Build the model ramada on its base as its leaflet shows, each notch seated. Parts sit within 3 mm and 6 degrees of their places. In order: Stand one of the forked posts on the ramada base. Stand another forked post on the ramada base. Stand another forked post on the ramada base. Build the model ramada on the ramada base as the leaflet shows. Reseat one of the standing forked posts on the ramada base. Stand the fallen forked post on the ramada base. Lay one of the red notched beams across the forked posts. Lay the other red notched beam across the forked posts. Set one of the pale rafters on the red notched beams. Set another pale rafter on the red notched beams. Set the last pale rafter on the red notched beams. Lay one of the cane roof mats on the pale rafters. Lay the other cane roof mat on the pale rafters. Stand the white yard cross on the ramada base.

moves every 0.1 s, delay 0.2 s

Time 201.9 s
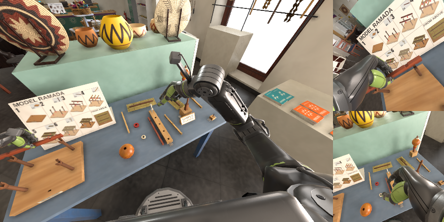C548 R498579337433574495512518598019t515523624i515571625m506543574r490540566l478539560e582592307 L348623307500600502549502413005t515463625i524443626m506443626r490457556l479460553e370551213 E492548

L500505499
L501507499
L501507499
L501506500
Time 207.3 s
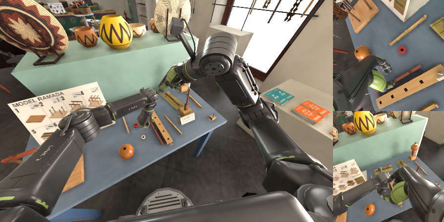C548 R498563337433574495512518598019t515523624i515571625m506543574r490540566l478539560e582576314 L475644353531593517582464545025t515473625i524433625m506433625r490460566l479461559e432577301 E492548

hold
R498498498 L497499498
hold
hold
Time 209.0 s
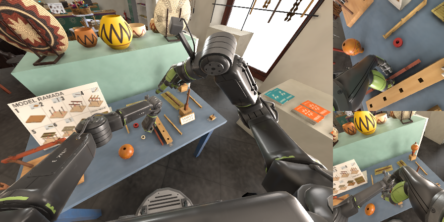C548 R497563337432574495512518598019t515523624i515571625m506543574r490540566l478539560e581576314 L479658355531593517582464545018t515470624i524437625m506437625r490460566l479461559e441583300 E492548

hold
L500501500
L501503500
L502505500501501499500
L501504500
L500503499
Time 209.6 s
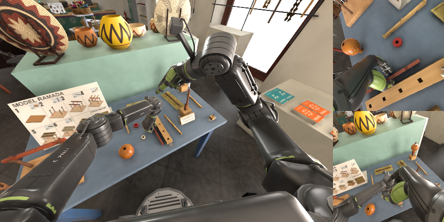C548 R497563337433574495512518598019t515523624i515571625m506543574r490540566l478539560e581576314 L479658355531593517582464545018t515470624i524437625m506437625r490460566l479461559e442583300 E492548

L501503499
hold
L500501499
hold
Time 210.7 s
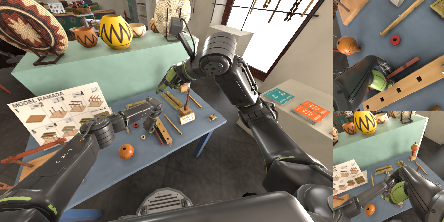C548 R497563337432574495512518598019t515523624i515571625m506543574r490540566l478539560e581576314 L480661356532593518582463544018t515470624i524437625m506437625r490460566l479461559e444584300 E492548

L499500499t500496500i500504500m500506500
Lt500501500i500504500m500500499
Lt500501500i500505500
Lt500498499i499500500m500502499
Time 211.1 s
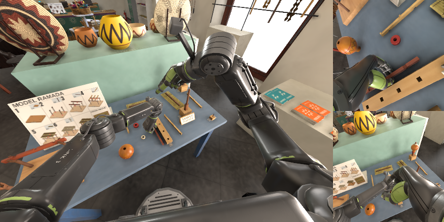C548 R497563337432574495512518598019t515523624i515571625m506543574r490540566l478539560e581576314 L480661356532593518582463544008t515466625i524442625m506443626r490460566l479461559e444584300 E492548

Lt501490497i499502499m500506499r500500499l500500499
Lt501483495i499504498m500509498r500500497l500500497
Lt502481494i499508497m500509496
Lt502483494r500500497
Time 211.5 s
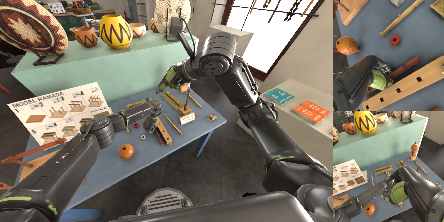C548 R497563337432574495512518598019t515523624i515571625m506543574r490540566l478539560e581576314 L480661356532593518582463544007t515465624i523443625m506444625r490460566l479461559e444584300 E492548

Lr500500497l501499498
Lm499509495l501499498
Lr500500497l501499498
Lr500500497l500500498
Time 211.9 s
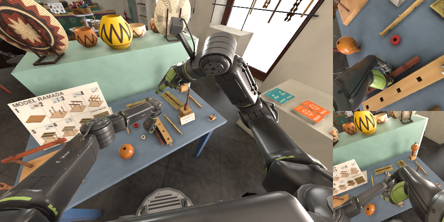C548 R497563337432574495512518598019t515523624i515571625m506543574r490540566l478539560e581576314 L480661356532593518582463544005t516464624i524443625m507444625r490460562l479461556e444584300 E492548

hold
Lr500499497l500500498
hold
hold
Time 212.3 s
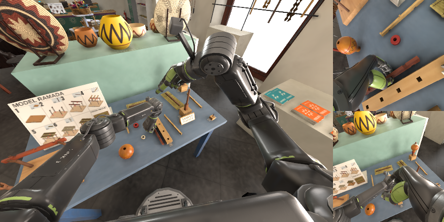C548 R497563337432574495512518598019t515523624i515571625m506543574r490540566l478539560e581576314 L480661356532593518582463544005t516463624i524443625m507444625r490460559l479460553e444584300 E492548

L499491498r499499499l500499499
L498481497
L493472496500503501500
L486465493499508502500t501485495m498510496r500499499l500499499
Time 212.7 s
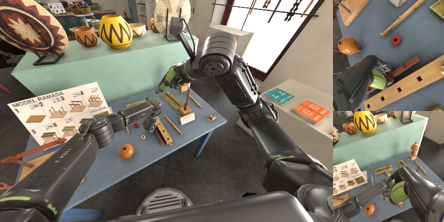C548 R497563337432574495512518598019t515523624i515571625m506543574r490540566l478539560e581576314 L480659355532593518582463544005t516463624i524443625m507444625r490458557l479459552e443584300 E492548

L480459489499512502500
L477456486499514503500
L472457483498515504500
L469461481498516504500
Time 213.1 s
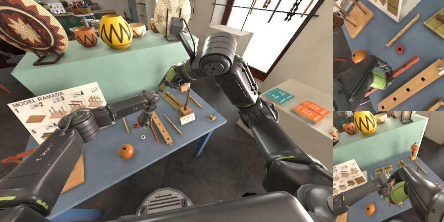C548 R497563336432574495512518598019t515523624i515571625m506543574r490540566l478539560e581576314 L473643352531594513588466533005t516464624i524443625m505444625r490458556l478458551e431577301 E492548

L466466479499516504500e462472491
L463472477499516504500e460465487
L460478474499516504500e460469482
L458482472499516504500e461479477
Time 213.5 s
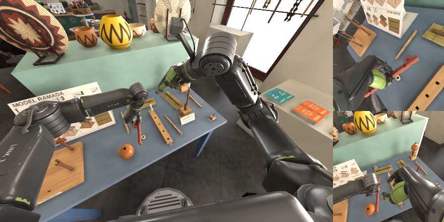C548 R497563336432574495512518598019t515523624i515571625m506543574r490540566l478539560e581576314 L461629344528596505595472514005t516464624i524443625m505445625r490458556l478458551e414565298 E492548

L457487472499516505500e462486473
L456493471500516505500e462489468
L457495471500515504500e463493463
L457495471501515504500
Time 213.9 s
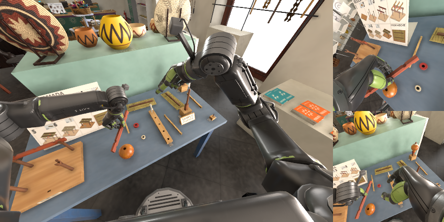C548 R497563337433574495512518598019t515523624i515571625m506543574r490540566l478539560e581576314 L440621331521598498597479487005t516464624i524443625m505445625r490458556l478458551e396555287 E492548

L457496471501516505500
L457496471501516505500
L457496471501515504500
L457496470501515504500
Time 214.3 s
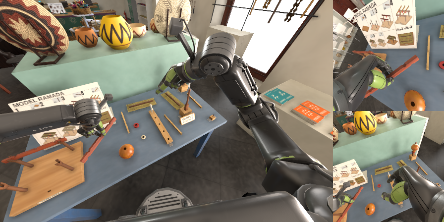C548 R497563337433574495512518598019t515523624i515571625m506543574r490540566l478539560e582576314 L421620318514599495592485464005t516464624i524443625m505445625r490458556l478458551e380552269 E492548

L456495470502515504500
L457495470502516504500
L457496470502516504500t500485495m500509495r500499500
L457496470503515504500
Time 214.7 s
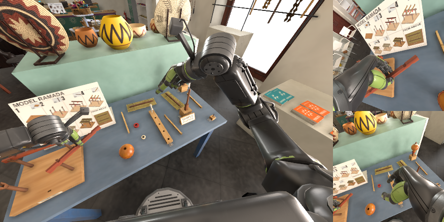C548 R497563337433574495512518598019t515523624i515571625m506543574r490540566l478539560e582576315 L401618306508600495582491443005t516464624i524443625m505445625r490458556l478458551e370553240 E492548

L457497469503515504500
L457498469503516504500
L457501469503516503500e523504439
L458504471503515502500
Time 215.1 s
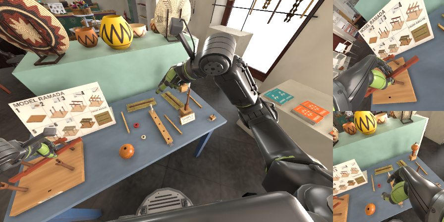C548 R497563337433574495512518598019t515523624i515571625m506543574r490540566l478539560e582576315 L382618293502600498566497425005t515464624i524444625m506445625r490457556l478458551e371555208 E492548

L467508477503512502500
L476510484502509502500
L488509492501505501500
L496507497
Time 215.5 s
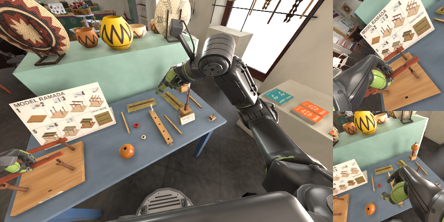C548 R497564337433574495512518598019t515523624i515571625m506543574r490540566l478539560e582576315 L366621282499600502550503413005t515464624i524444625m506445625r490457556l478458551e380555187 E492548

hold
hold
hold
hold
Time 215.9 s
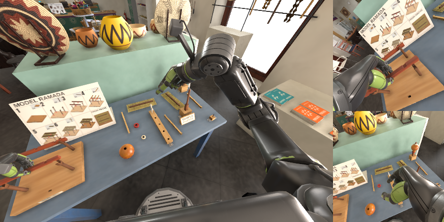C548 R497564337433574495512518598019t515523624i515571625m506543574r490540566l478539560e582576315 L363624281498600503547503412005t515464624i524444625m506445625r490457556l478458551e381554185 E492548

hold
L503499500
hold
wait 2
Lt499485494m500510494l501501502
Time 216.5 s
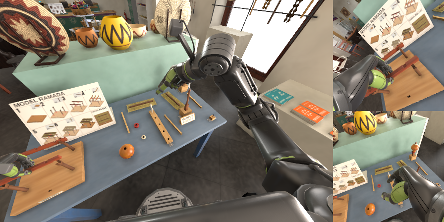C548 R497564337433574495512518598019t515523624i515571625m506543574r490540566l478539560e582576315 L364624281498600503547503412005t515464624i524444625m506445625r490457556l478458551e381554185 E492548

hold
hold
Lt500484495m499508496l501501501
Li498506498
Ll501501501
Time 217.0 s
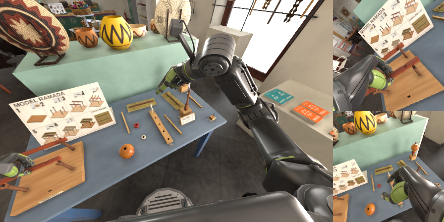C548 R497564337433574495512518598019t515523624i515571625m506543574r490540566l478539560e582576315 L364624281498600503547503412005t515465624i524444625m506445625r490457556l479459552e381554185 E492548

hold
hold
hold
hold
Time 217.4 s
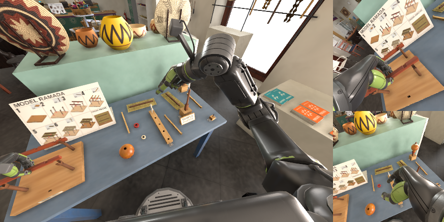C548 R497564337433574495512518598019t515523624i515571625m506543574r490540566l478539560e582576315 L364624281498600503547503412005t515464624i523444625m506445625r490457556l479460553e381554185 E492548

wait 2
L501498499500501500500
L501499500
L501500500499501499500
L501500500499502499500
L500500500499502499500
L500500500499502498500
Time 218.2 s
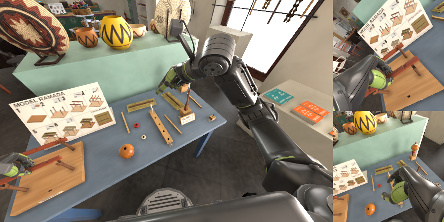C548 R497564337433574495512518598019t515523624i515571625m506543574r490540566l478539560e582576315 L364624281499600502546502411005t515464624i523444625m506445625r490457556l479460553e381554186 E492548

L501501500500502498500
L501501500500502499500
L501503500e499503502
L501505500e498503502
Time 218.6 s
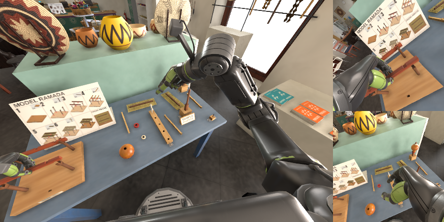C548 R497564337433574495512518598019t515523624i515571625m506543574r490540566l478539560e582576315 L364625282502600501543500410005t515464624i523444625m506445625r490457556l479460553e380553187 E492548

L501507499e498502502
L501507499e497500503
L501507499e497501503
L501506499500500500500e498501502
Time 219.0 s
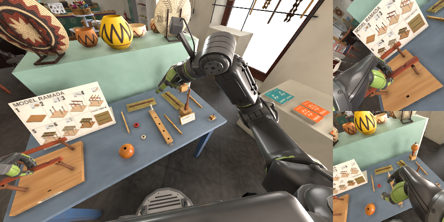C548 R497563337433574495512518598019t515523624i515571625m506543574r490540566l478539560e582576315 L363627282502600501542500409005t515464624i523444625m506445625r490457556l479460553e379553188 E492548

L501505499e498501502
L501503499e498501502
Le501502502
L501499499500500500500
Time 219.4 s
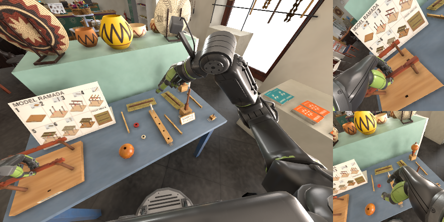C548 R497563337433574495512518598019t515523624i515571625m506543574r490540566l478539560e582576315 L363630282503600501543500409005t515464624i523444625m506445625r490457556l479460553e379553189 E492548

hold
hold
hold
Lt500492498i499503499m500504498l500501501
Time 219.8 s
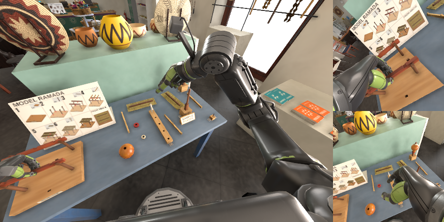C548 R497563337433574495512518598019t515523624i515571625m506543574r490540566l478539560e582576315 L363630282503600501543499409005t515464624i523444625m506445625r490457556l479460553e379553189 E492548

L501498500t500499500i500501500m500501500l500500501
Lt500502500i500498500m500498500l500499500
Lt500504500i500496500m500496500l500499500
L501498499t500506500i500492500m500492500r500501502l500500501
Lm500492500r500502506
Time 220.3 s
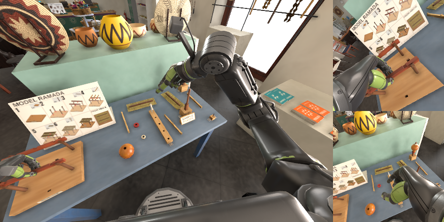C548 R497563337433574495512518598019t515523624i515571625m506543574r490540566l478539560e582576315 L363630282503600501543499410008t515466625i523443626m506444625r490457556l479460553e379553189 E492548

Lt500503500i501496500m500495500r500501504l500500502
Lr500503504l500500502
Lr500502504
Lr500501505l500500502
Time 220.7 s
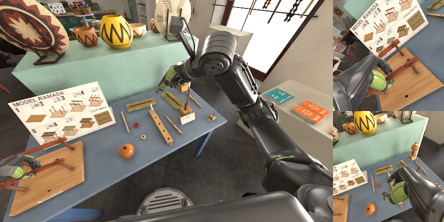C548 R497563337433574495512518598019t515523624i515571625m506543574r490540566l478539560e582576315 L363630282503600501543499409021t515471625i523435626m506435625r490458561l478460555e379553189 E492548

hold
Ll500500502
hold
L501498500
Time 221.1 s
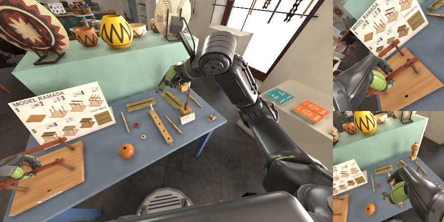C548 R497563337433574495512518598019t515523624i515571625m506543574r490540566l478539560e582576315 L363630282503600501543499409021t515472625i524435625m506435625r490460566l478460557e379553189 E492548

L501494499l501500501
L501487499
L506481503500501500500
L513478510500503500500l500501501
L522481520500507500500
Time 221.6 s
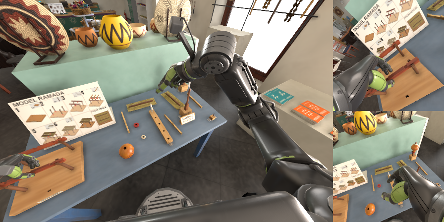C548 R497563337433574495512518598019t515523624i515571625m506543574r490540566l478539560e582576315 L363629282503600501542500409021t515472625i524435625m506435625r490460566l478460559e379553188 E492548

L531487530500512501500
L536494535500515501500
L537498536500516500500
L538499535500516500500
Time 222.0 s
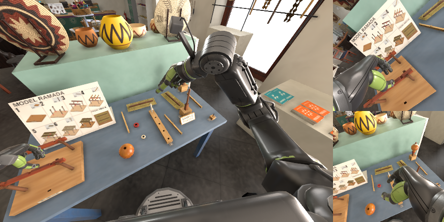C548 R497563337433574495512518598019t515523624i515571625m506543574r490540566l478539560e582576315 L372620290502600500532500405021t515472625i524435625m506435625r490460566l478461560e376552193 E492548

L538499534500515501500
L538500534500515501500
L537500535500516500500
L538500535501516500500
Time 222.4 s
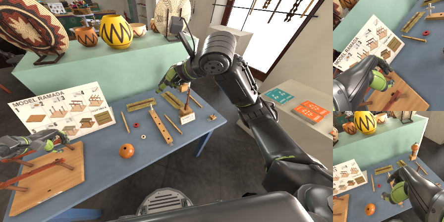C548 R497563337433574495512518598019t515523624i515571625m506543574r490540566l478539560e582576315 L388620306501600499509499400021t515472625i524435625m506435625r490460566l478461560e371553210 E492548

L538500534501515500500e499500548
L538500534501515501500e503499550
L537500535501515501500e506499549
L533501530501514500500
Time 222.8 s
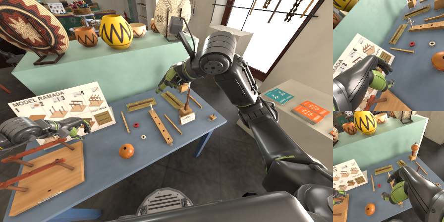C548 R497563337433574495512518598019t515523624i515571625m506543574r490540566l478539560e582576315 L404622321501600499485499401021t515472625i524435625m506435625r490460566l478461560e369555231 E492548

L526499523501511500500
L516499513501506500500
L507499504500502500500
hold
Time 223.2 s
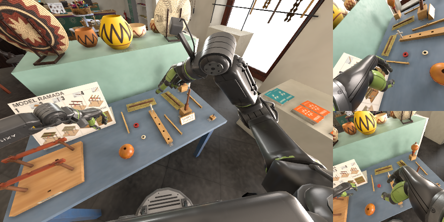C548 R497563337433574495512518598019t515523624i515571625m506543574r490540566l478539560e582576314 L417622334500600500466500406021t515472625i524435625m506435625r490460566l478461560e372555249 E492548

hold
L501498500501500500500
L501499500
L501499499
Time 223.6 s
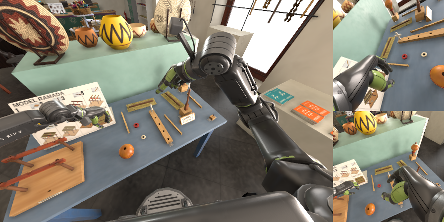C548 R497563337433574495512518598019t515523624i515571625m506543574r490540566l478539560e582576315 L420622336500600499463499407021t515472625i524435625m506435625r490460566l478461560e372555251 E492548

hold
hold
L500499498
hold
hold
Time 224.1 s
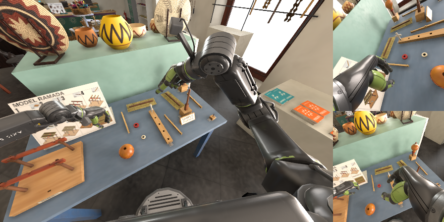C548 R497563337433574495512518598019t515523624i515571625m506543574r490540566l478539560e582576315 L420622336500600500463500407021t515472625i524435625m506435625r490460566l478461560e372555251 E492548

hold
B502499497
B508496489
B516491478
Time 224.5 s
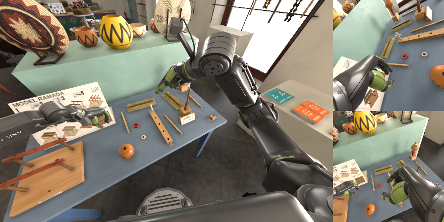C548 R497563337433574495512518598019t515523624i515571625m506543574r490540566l478539560e582576315 L419623336500600500463500407021t515472625i524435625m506435625r490460566l478461560e372555250 E492548

B525486466
B532481455
B539477446
B544474439
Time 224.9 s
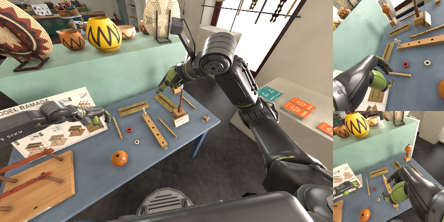C547 R498563338433574495512517598019t515523624i515571625m506543574r490540566l478539560e583576316 L420622337501600501463501407021t515472625i524435625m506435625r490460566l478461560e373555253 E492548

B548471433
B550469429
B552468426
B552468426
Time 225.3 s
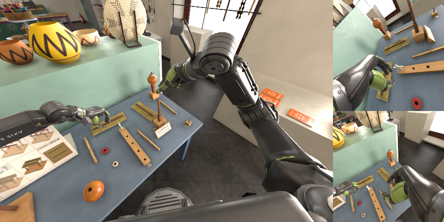C548 R498563337433574495512518598019t515523624i515571625m506543574r490540566l478539560e579576314 L420623337501600500463500407021t515472625i524435625m506435625r490460566l478461560e371555244 E492548

B551468428
B548470432
B544473437
B539476444
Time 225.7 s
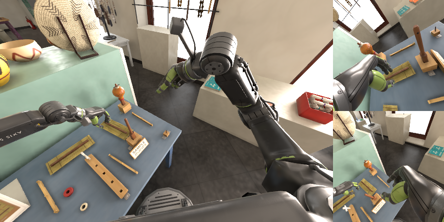C548 R498563337433574495512518598019t515523624i515571625m506543574r490540566l478539560e579576313 L420623336500600500463500407021t515472625i524435625m506435625r490460566l478461560e371555243 E492548

B533481453
B527485463
B519489474
B510494486
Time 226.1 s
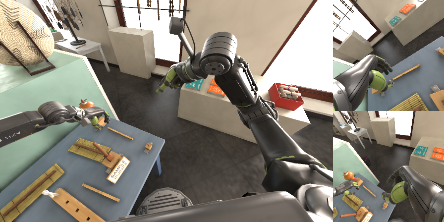C548 R497563336432574495512518598019t515523624i515571625m506543574r490540566l478539560e579576313 L419622335500600500463500407021t515472625i524435625m506435625r490460566l478461560e371555245 E492548

hold
hold
hold
hold
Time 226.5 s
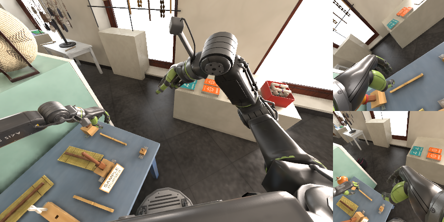C548 R497563336432574495512518598019t515523624i515571625m506543574r490540566l478539560e581576314 L419622335500600500463500407021t515472625i524435625m506435625r490460566l478461560e371555249 E492548

L502500502
hold
hold
hold
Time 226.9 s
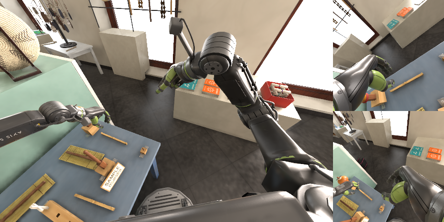C548 R497563337433574495512518598019t515523624i515571625m506543574r490540566l478539560e582576315 L419623336500600500463500407021t515472625i524435625m506435625r490460566l478461560e372555251 E492548

hold
hold
hold
hold
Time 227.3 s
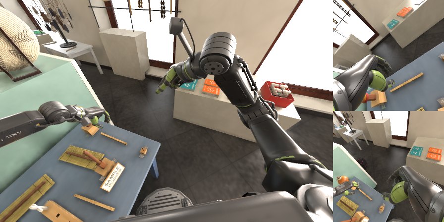C548 R497563337433574495512518598019t515523624i515571625m506543574r490540566l478539560e582576315 L419622336500600500463500407021t515472625i524435625m506435625r490460566l478461560e372555251 E492548

hold
hold
L500512499t500501500i500499500m500499500
L500527499
L499541499
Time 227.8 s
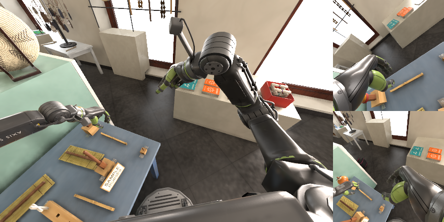C548 R497563337433574495512518598019t515523624i515571625m506543574r490540566l478539560e582576315 L419622336500600500463500407021t515472625i524435625m506435625r490460566l478461560e372555250 E492548

L499549499
L499554499
L499553499
L499543498
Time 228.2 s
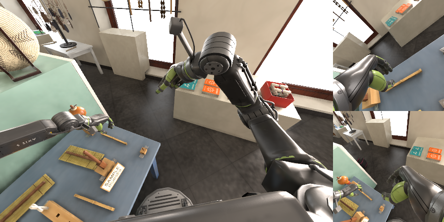C548 R497563337433574495512518598019t515523624i515571625m506543574r490540566l478539560e582576315 L419639336500600500463500407023t515472625i524434625m506434625r490460566l478461560e374561254 E492548

L500531499
L501519499
L501510499
hold
